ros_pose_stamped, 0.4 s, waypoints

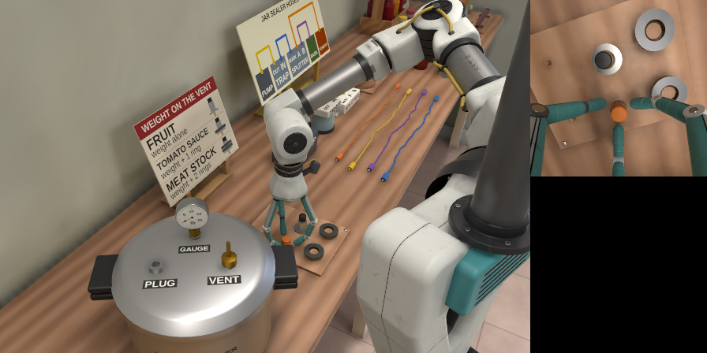R 444 -123 30, 0 0 -100, -89 45 0, 36, tips 0 -25 199, 21 12 199, -21 12 199. Camera -148 408 822, 62 -49 -61, -62 -78 0
pose: {position: {x: 0.4439, y: -0.1232, z: 0.0301}, orientation: {x: -0.523, y: 0.852, z: -0.001, w: 0.001}}
gripper: {position: 0.0362}
thumb: {thumb_x: 0.0000, thumb_y: -0.0250, thumb_z: 0.1995}
index: {index_x: 0.0211, index_y: 0.0120, index_z: 0.1993}
middle: {middle_x: -0.0210, middle_y: 0.0119, middle_z: 0.1990}

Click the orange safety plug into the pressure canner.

pose: {position: {x: 0.4438, y: -0.1234, z: 0.0300}, orientation: {x: -0.523, y: 0.852, z: -0.001, w: 0.001}}
gripper: {position: 0.0256}
thumb: {thumb_x: 0.0000, thumb_y: -0.0203, thumb_z: 0.1995}
index: {index_x: 0.0193, index_y: 0.0106, index_z: 0.1993}
middle: {middle_x: -0.0192, middle_y: 0.0115, middle_z: 0.1990}
